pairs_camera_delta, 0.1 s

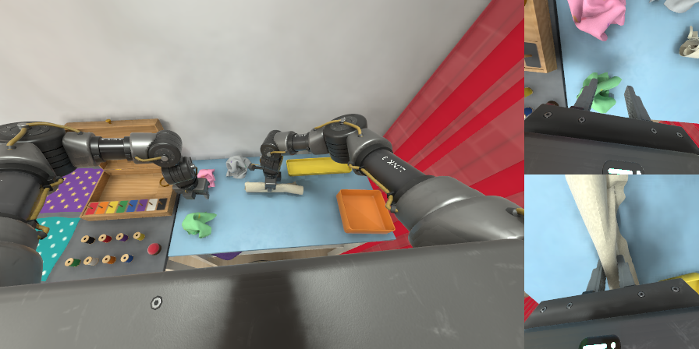R 36 59 841, 0 54 84, 4 -84 54, 20. L -251 86 705, -1 47 88, 100 5 -1, 49. Base. Head -5 57. Camera 789, 0 -54 -84

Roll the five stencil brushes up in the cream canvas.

R: position x=+0 y=+0 z=+0 grip=+7 | L: position x=+0 y=+0 z=+0 | base forward=+0 left=+0 turn_left=+0.0 | head pan=+0.1 tilt=+0.0
